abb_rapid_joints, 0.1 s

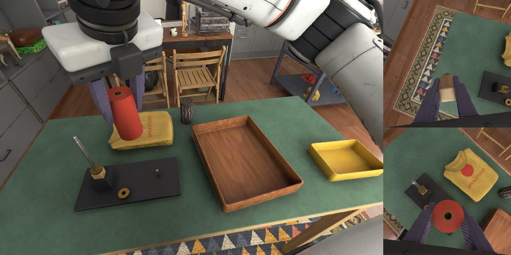R joints 104 18 -72 101 -90 100 61, 451 -5 263, 32 13 -94, 38 -92 1, 50. L joints 144 60 -116 109 -78 89 58, 470 320 291, 38 7 -92, 22 -97 2, 25. Torso joints 298. Base. Head -22 43. Camera 147 -31 472, 68 -27 -69, -37 -93 0
T_ROB_R: MoveAbsJ [104.4,18.0,-72.0,100.9,-90.2,99.9,60.9], vmax, fine, tool0;
T_ROB_R: g_MoveTo 49.6;
T_ROB_L: MoveAbsJ [144.0,59.9,-116.4,109.2,-78.2,89.3,57.6], vmax, fine, tool0;
T_ROB_L: g_MoveTo 25.3;
Set_torso [297.9];
Set_base [0.0,0.0,0.0];
Set_head [-21.7,43.3];

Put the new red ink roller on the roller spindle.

T_ROB_R: MoveAbsJ [108.1,10.9,-71.5,90.9,-88.9,100.0,56.6], vmax, fine, tool0;
T_ROB_R: g_MoveTo 39.5;
T_ROB_L: MoveAbsJ [144.1,59.9,-116.4,109.1,-78.1,89.4,57.4], vmax, fine, tool0;
T_ROB_L: g_MoveTo 0.0;
Set_torso [296.8];
Set_base [-0.1,0.0,0.0];
